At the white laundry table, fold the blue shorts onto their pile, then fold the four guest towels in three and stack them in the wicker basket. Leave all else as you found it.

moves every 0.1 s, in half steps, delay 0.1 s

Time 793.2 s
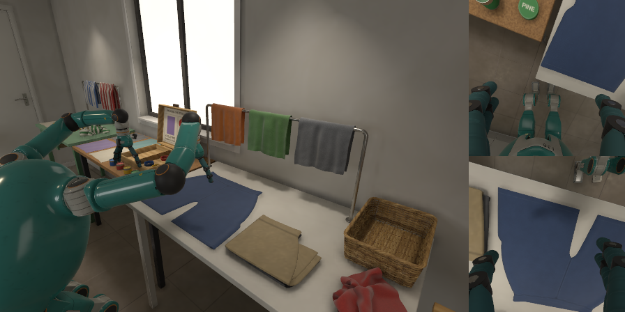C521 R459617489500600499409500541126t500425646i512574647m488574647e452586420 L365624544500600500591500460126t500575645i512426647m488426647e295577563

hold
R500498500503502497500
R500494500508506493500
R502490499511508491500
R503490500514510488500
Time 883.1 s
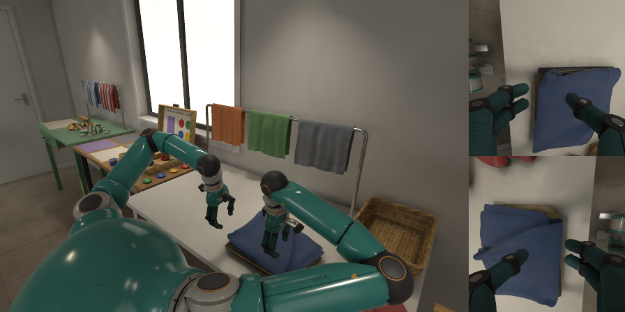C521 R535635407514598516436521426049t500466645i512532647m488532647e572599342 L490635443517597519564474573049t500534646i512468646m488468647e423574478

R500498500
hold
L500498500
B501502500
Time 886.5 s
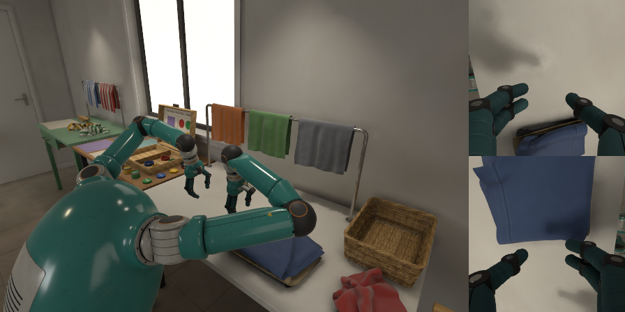C521 R507634454514598515433521428049t500466645i512532647m488533647e541598387 L463635491518597516568476569050t500534646i512468646m488467647e396574530

L512510477480520496500e490508506
L516508473476526494500e488514510
L521506469474528488500e484514512
L524502466470530484500e484518512
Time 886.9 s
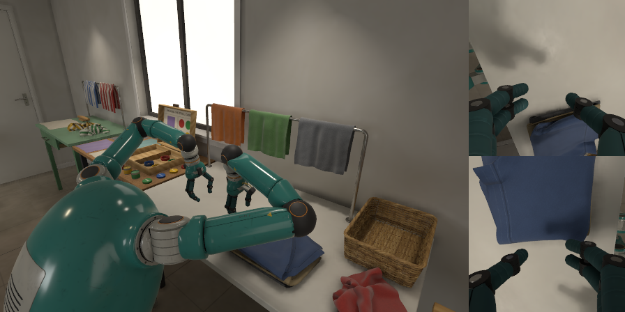C521 R507634454514598516433521428049t500466645i512532647m488533647e541598387 L466637486522598499578483561050t500534646i512468646m488467647e394576531

L529496467469532479500e482520513
L535488470470532471500e478522514
L540480476470528462500e473524515
L545470485471524457500e472522513
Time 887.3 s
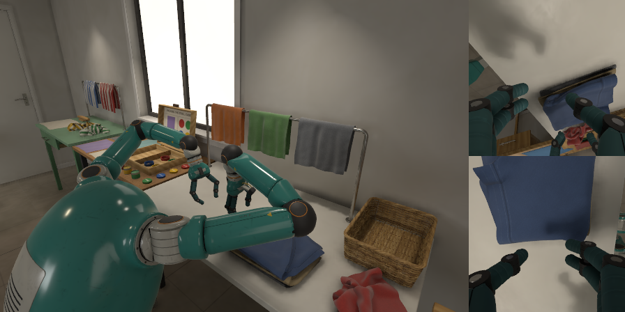C521 R507634454514598515433521428049t500466645i512532647m488533647e541598387 L473636477534589471588482545050t500534646i512468646m488467647e390580534

L551460495475520450500e469520513
L554454511480514443500e469526513
L555450530485506439500e466528513
L554446551491498437500e469526510
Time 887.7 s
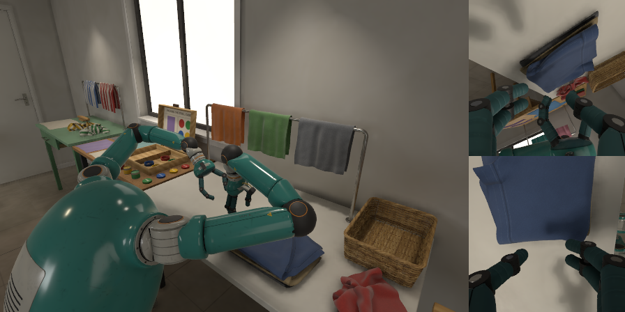C521 R507634454514598515433521428049t500466645i512532647m488533647e541597387 L485627475556565449583458537050t500534646i512467646m488467647e384585537

L551444572499488438500e467526510
L545444593506478437500e467522507
L537450608513470441500e468520506
L525458624520462446500
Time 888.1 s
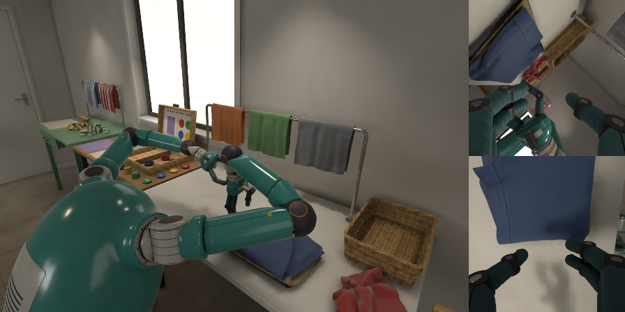C521 R507634454514598515433521428049t500466645i512532647m488533647e541598387 L497614490583530453551426543050t500534646i512467646m488467647e377590539

L513466634523456454500e467520505
L498476639527450464500e470514502
L486484644529446472500e472510501
L474492641530446480500e472512501
